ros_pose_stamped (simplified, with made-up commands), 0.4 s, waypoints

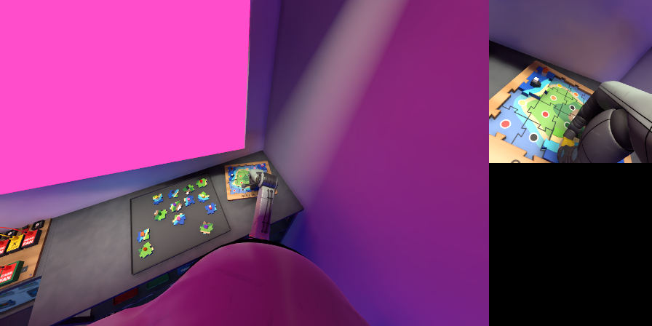R 634 50 43, -1 14 -99, 98 21 1, 2, tips 20 41 148, 22 70 150, 8 54 76, -14 51 67. Base. Head 9 50. Camera 106 12 868, 64 10 -76, 15 -99 0
pose: {position: {x: 0.6342, y: 0.0498, z: 0.0426}, orientation: {x: -0.626, y: -0.777, z: -0.049, w: 0.049}}
gripper: {position: 0.0019}
thumb: {thumb_x: 0.0198, thumb_y: 0.0412, thumb_z: 0.1485}
index: {index_x: 0.0216, index_y: 0.0702, index_z: 0.1500}
middle: {middle_x: 0.0084, middle_y: 0.0541, middle_z: 0.0760}
ring: {ring_x: -0.0138, ring_y: 0.0514, ring_z: 0.0675}
base: {forward: 0.0000, left: 0.0000, turn_left: 0.000}
head: {pan: 0.150, tilt: 0.868}

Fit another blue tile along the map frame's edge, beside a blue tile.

pose: {position: {x: 0.6344, y: 0.0497, z: 0.0381}, orientation: {x: -0.626, y: -0.776, z: -0.049, w: 0.049}}
gripper: {position: 0.0033}
thumb: {thumb_x: 0.0199, thumb_y: 0.0401, thumb_z: 0.1485}
index: {index_x: 0.0216, index_y: 0.0717, index_z: 0.1503}
middle: {middle_x: 0.0084, middle_y: 0.0533, middle_z: 0.0765}
ring: {ring_x: -0.0138, ring_y: 0.0514, ring_z: 0.0674}
base: {forward: -0.0001, left: 0.0000, turn_left: 0.000}
